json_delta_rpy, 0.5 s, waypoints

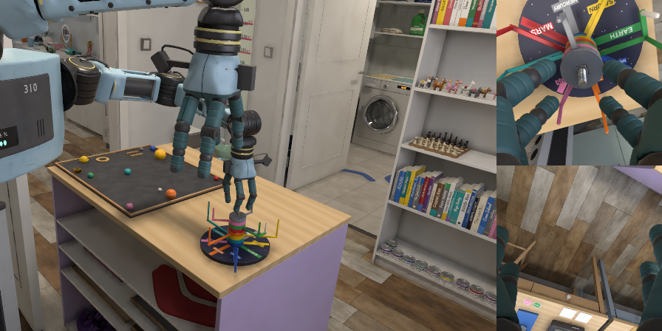R 563 -93 1219, 0 0 -100, 0 100 0, 112, tips 19 -66 131, 19 66 131, -19 66 131, -19 -66 131. L 474 365 920, 1 1 -100, 69 -72 0, 37, tips 18 27 131, 19 -27 131, -19 -27 131, -19 27 131. Base. Camera 757 -589 1400, -25 90 -35, 95 30 9

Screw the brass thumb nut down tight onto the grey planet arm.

{"right": {"position": {"x": -0.6, "y": 0.1, "z": 0.2}}, "left": {"position": {"x": -50.9, "y": 28.2, "z": 20.0}, "rotation": {"roll": -0.4, "pitch": 0.6, "yaw": -38.5}, "grip": 0.12, "thumb": {"thumb_x": 0.1, "thumb_y": -11.9, "thumb_z": -1.2}, "index": {"index_x": 0.0, "index_y": 13.0, "index_z": -2.3}, "middle": {"middle_x": 0.0, "middle_y": 12.7, "middle_z": -2.3}, "ring": {"ring_x": 0.0, "ring_y": -13.2, "ring_z": -2.3}}, "base": {"forward": -0.2, "left": 0.1, "turn_left": 0.0}}
